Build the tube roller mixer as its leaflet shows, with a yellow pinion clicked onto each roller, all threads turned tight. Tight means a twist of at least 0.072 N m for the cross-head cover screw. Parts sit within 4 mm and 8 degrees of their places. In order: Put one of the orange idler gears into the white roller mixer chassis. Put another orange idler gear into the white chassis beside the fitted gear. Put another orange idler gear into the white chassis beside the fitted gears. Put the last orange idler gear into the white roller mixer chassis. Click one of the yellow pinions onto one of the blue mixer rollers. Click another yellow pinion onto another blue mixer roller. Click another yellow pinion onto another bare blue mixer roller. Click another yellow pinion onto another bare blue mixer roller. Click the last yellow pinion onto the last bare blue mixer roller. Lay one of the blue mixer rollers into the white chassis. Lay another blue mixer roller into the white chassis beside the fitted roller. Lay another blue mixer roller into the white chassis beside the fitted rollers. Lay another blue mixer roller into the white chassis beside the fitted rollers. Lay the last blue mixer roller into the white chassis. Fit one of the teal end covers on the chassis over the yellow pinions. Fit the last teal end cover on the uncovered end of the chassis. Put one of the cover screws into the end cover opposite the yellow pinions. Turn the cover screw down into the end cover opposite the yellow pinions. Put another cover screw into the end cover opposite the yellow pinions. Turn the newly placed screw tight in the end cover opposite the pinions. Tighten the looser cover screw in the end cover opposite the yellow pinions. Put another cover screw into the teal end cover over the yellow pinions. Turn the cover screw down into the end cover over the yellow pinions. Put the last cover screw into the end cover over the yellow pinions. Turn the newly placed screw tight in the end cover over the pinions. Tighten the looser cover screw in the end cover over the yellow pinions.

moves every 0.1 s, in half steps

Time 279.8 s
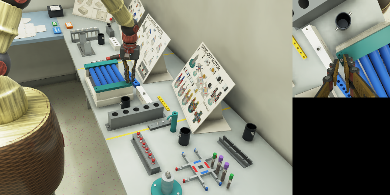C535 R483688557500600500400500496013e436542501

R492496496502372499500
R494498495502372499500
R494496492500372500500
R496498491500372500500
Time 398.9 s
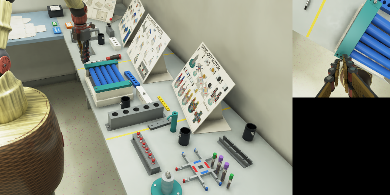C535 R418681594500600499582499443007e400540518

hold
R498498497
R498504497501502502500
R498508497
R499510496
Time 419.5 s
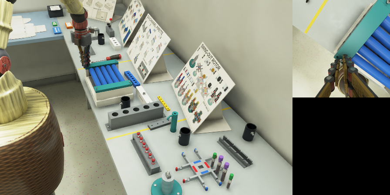C535 R418688594500600500588500453008e401544520

R494496502503598500500
R494496505501626502500
R494496505501630502500
R496496505500630500500
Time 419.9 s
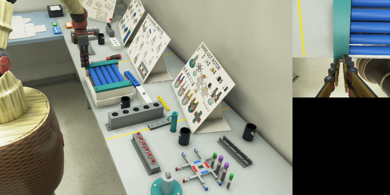C535 R418688595500600500532500405008e401544521

R498496507503630500500
R499496506503630500500
R500496507503630500500
R502496506501628502500
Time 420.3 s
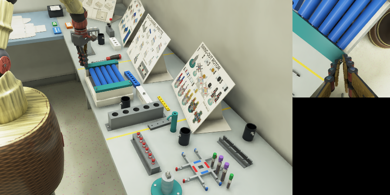C535 R418688596501600500447501415008e401545521

R504496505501628502500
R505496504503630500500
R505496504503630500500
R506496501503630500500
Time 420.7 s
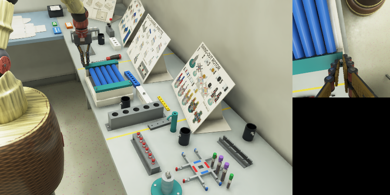C535 R419688596500600500401500486008e401545522

R506496501503630500500
R506496498502630499500
R505496496502630499500
R505496496503630500500
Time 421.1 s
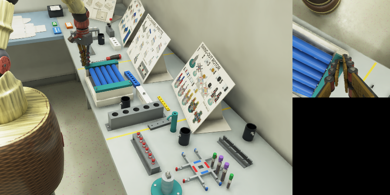C535 R420688596501600500426501568007e402546522

R504496495503630500500
R502496493503630500500
R501496492502630499500
R500496493502630499500
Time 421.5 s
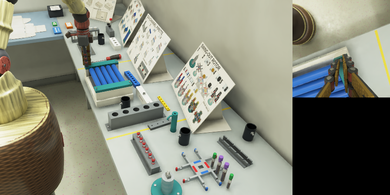C535 R420688595500600500505500600007e402545521

R497496492500630500500
R497496492501630502500
R495496494503630500505
R494496495502630499500
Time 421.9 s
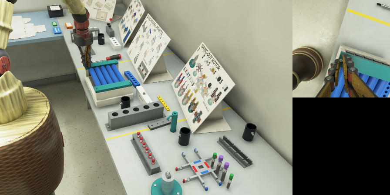C535 R420688594500600501581500559007e402544520

R494496495500622500500
R495496496500580500500
R498496497500526500500
R500496497500456500500
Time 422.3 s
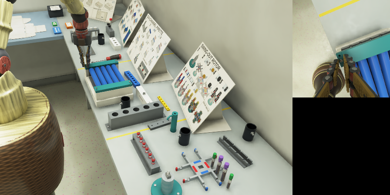C535 R419688594501600500600499507013e401544520

R504496499500404500500
R506498501500378500500
R506498501500372500500
R504498502500372500500
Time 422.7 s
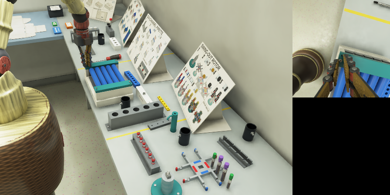C535 R420688594500600501570499572013e402544520

R502498503500372500500
R501498504500372500500
R500498503499372498500
R498498504499372498500
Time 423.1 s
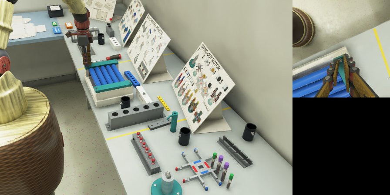C535 R420688596500600500489500599013e402545521

R497498502500372500500
R494498502500372500500
R493498500500372500500
R491498502499372498500
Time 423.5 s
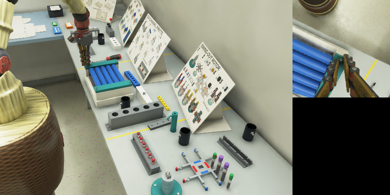C535 R420688597500600501416500555013e402545521

R492498499500372500500
R490498497500372500500
R491498494500372500500
R491498494499370498500
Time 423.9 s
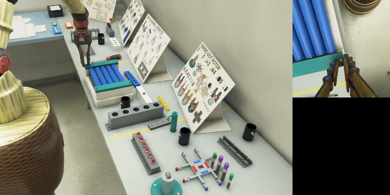C535 R418688597500600500404500471013e401545522

R494498495500370500500
R494498492500372500500
R496498491500372500500
R497498490500372500500
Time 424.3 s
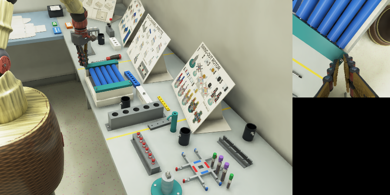C535 R417688596500600500462500407013e401545521

R499498488500372500500
R501498489500372500500
R501498489500372500487
R504498492500372500500
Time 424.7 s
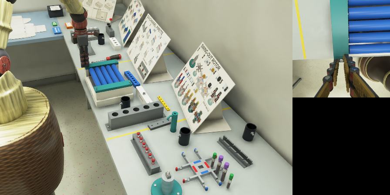C535 R418688594500600500547500412013e401544521

R502498493500380500500
R501498494502420499500
hold
R499496498500494500500
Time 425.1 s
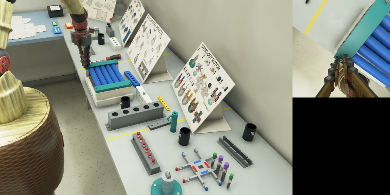C535 R418688594500600501588500452008e401544520

hold
hold
R496496501502550499500
R494496502502600499500
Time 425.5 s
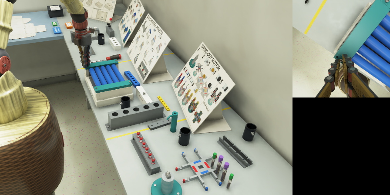C535 R418688594500600500582500443007e401544520

R494496505502628499500
R495496506501630502500
R496496505501630502500
R498496507503630500500
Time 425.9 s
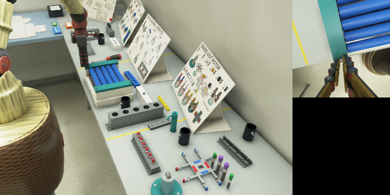C535 R417688595500600500509500400007e401545521

R500496507502630499500
R500496507500630500500
R502496506501630502500
R504496505502630499500
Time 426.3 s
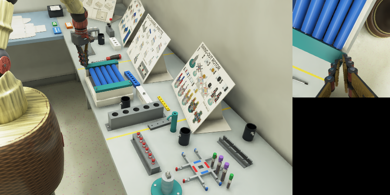C535 R418688596500600500437500422007e401545521

R505496504502632499500
R505496504502632499500
R506496501503630500500
R507496500503630500500
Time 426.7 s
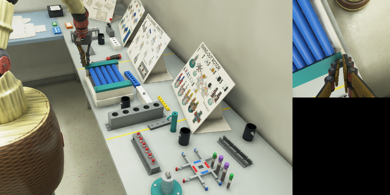C535 R419688597500600500401500512007e401546522

R506496498503630500500
R505496496502626499500
R505496496502602499500
R503496498502576499500
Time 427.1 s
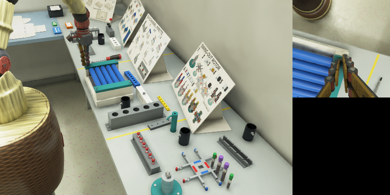C535 R420688596500600500441500581007e402545521

R500496497502562499500
R500496497502558499500
R500496497502556499500
R500496497502556499500
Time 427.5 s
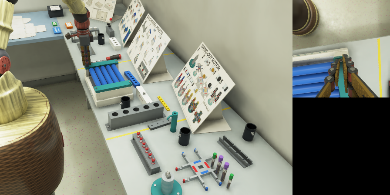C535 R420688595500600500473500596007e402545521

R500496497502558499500
R500496497500558500500
R500496497500558500500
R500496497502554499500
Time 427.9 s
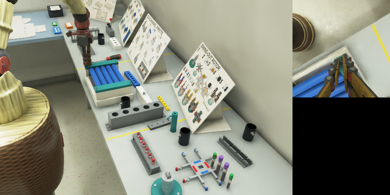C535 R420688595500600500515500599007e402545521

R500496497502536499500
hold
hold
hold
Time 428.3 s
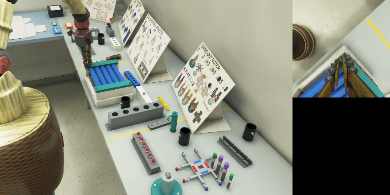C535 R420688595500600500530500595007e402545521

R499496498503520500500
R498496497503540500500
R498496497502550499500
R498496497500550500500
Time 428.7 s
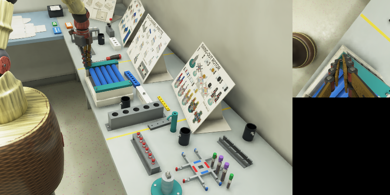C535 R420688594500600501550499587007e402544520

R498496497500550500500
R498496497501548502500
R498496497502532499500
hold
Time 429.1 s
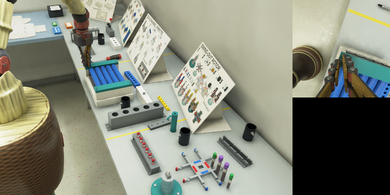C535 R420688594500600500573500568007e402544520

R500496497500504500500
hold
hold
hold
R500496497502500499510
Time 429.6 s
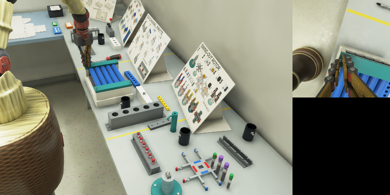C535 R420688594500600500574500567007e402544520

R500496497502500499509
hold
hold
hold
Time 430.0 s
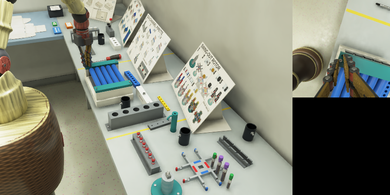C535 R420688594500600501574499567015e402544520

R496498495
R496490495500498500500
R498476497500494500500
R499460498500482500500
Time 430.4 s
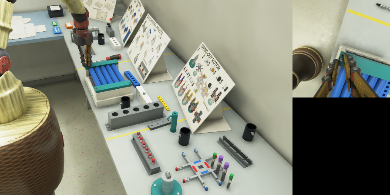C535 R420686594500600501573499568016e402543519

R499454498500462500500
R502458499500444500500
R507470500500434500500
R512480503499432498500
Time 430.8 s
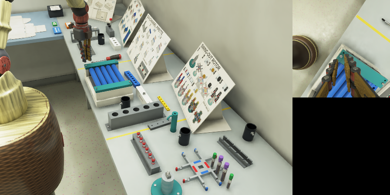C535 R420679594500600501546499589016e402539517

R516486505499434498500
R520490507500434500500
R523490507500434500500
R524492509500432500500
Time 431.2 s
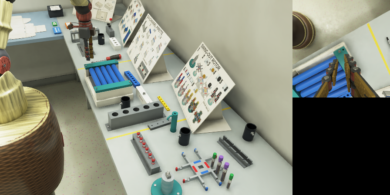C535 R425678596500600501502499600016e404539517

R523494510500432500500
R524496509500432500500
R526494511500434500500
R527496509499434498500
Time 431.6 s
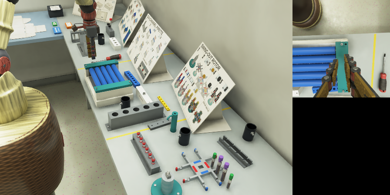C535 R430677599500600501457499590016e406541518

R526498508499434498500
R526496511502432499500
R526494511502432499500
R527496509500432500500
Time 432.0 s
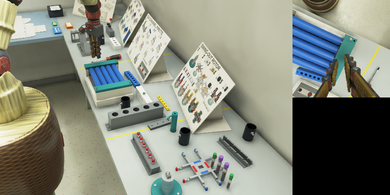C535 R435677601500600501421500561016e409544520

R527494509500434500500
R524496509500434500500
R526496511502432499500
R526496511502432499500
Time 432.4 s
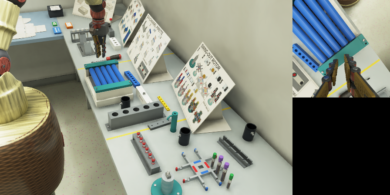C535 R441677604500600501402500519016e412546521

R527496509500432500500
R526496511500434500500
R526496511500434500500
R524496509500434497500
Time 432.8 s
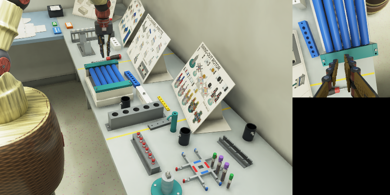C535 R446677606500600500404500473016e415549523

R526496508500432497500
R526496508502432499500
R526498508500432500500
R524498509500434500500
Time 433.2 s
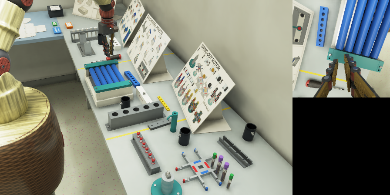C535 R451677608500600501422501437016e418552524

R521500511500434500500
R519502508500434500500
R518504507502432499500
R517506502502434499500
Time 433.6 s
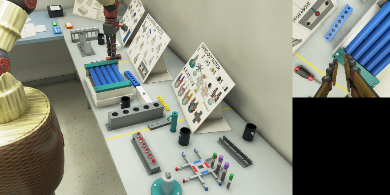C535 R456678610500600500458500409016e420556525

R512508503502436499500
R508510501500444500500
R503512500500452500500
R502508499500464500500
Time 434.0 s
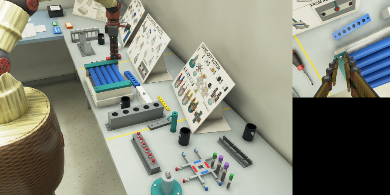C535 R459681612500600500503500400016e421559526

R498506497502476499500
R498502497502488499500
hold
R499496496
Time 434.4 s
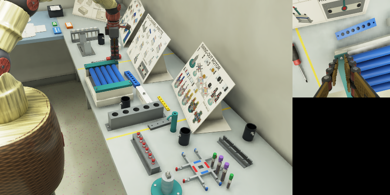C535 R458683612500600501514501401016e421560526

R499496496500500500500
hold
R498498497
R498508497
R496522495
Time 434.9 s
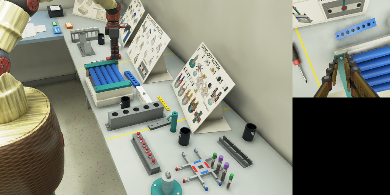C535 R458683611500600501514501401016e421560527

R496524495
R498518497
hold
R499500496
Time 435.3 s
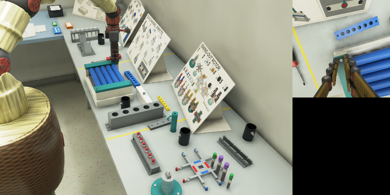C535 R458688611500600501514500401016e422563527

R499498496500500500492
R499498496500500500484
hold
hold
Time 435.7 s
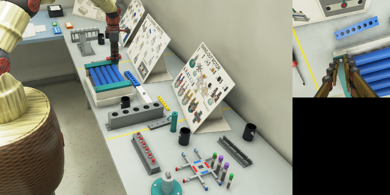C535 R458688611500600500514500401012e422563528

hold
hold
hold
hold
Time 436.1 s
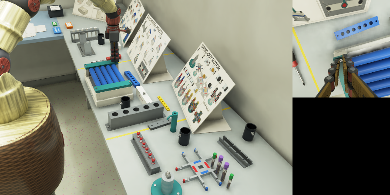C535 R458688611500600501514501401007e422563527

hold
hold
hold
hold
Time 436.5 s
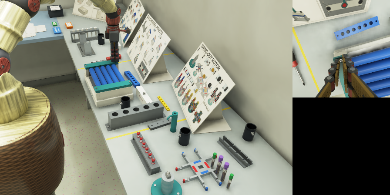C535 R458688611500600501514501401007e422563527

R499496498500546500500
R500496503500590500500
R501496504500618500500
R501496504500618500500
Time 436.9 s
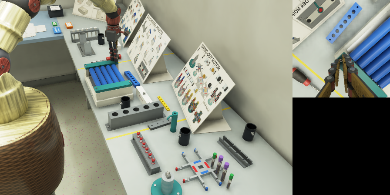C535 R458688612500600500456500410007e422564528

R502496503500618500500
R504496502502618499500
R506496501502620499500
R506496501502620499500
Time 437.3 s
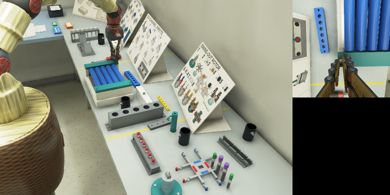C535 R459688613500600500404500470007e422565529

R507496500502620499500
R506496498502618499500
R508496497502618499500
R506496495502618499500
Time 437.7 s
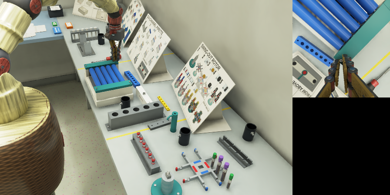C535 R460688613500600500413500549007e423566528

R505496494502620499500
R505496494502620499500
R504496492502618499500
R504496492500614500500
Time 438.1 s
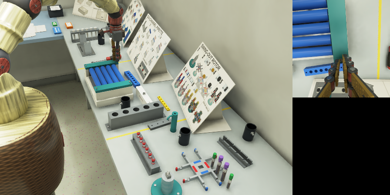C535 R461688612500600500476500597007e424565528

R502496493500596500500
R502496493502574499500
R501496494502560499500
R501496494500556497500
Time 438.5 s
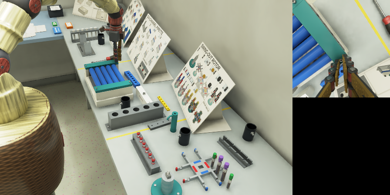C535 R461688611500600500527500596007e424564528

R501496494500556500500
R500496493500556500500
R498496494502556499500
R498496494500556497500
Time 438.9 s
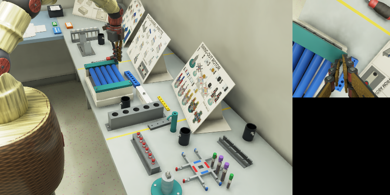C535 R461688610500600501561499579007e424564527

R496496495500556500500
R496496495500552500500
R498496497500534500500
hold
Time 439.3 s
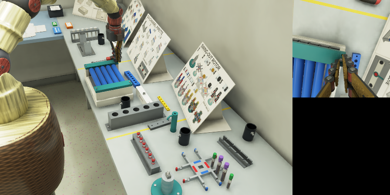C535 R461688610500600500581500559007e423563527

hold
hold
R500496497502500499510
R500496497502500499509
hold
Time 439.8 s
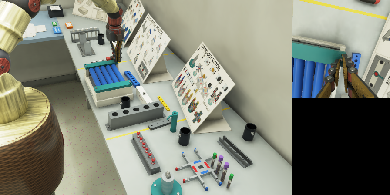C535 R461688610501600500581499559007e423563527

hold
hold
R496498495
R496490495
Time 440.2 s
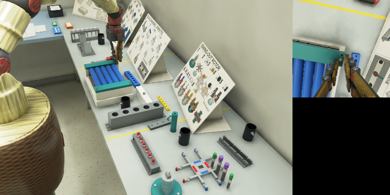C535 R461688610501600500581499558016e423563527

R496474495
R495454486
R491438469500496500500
R484444437500492500500
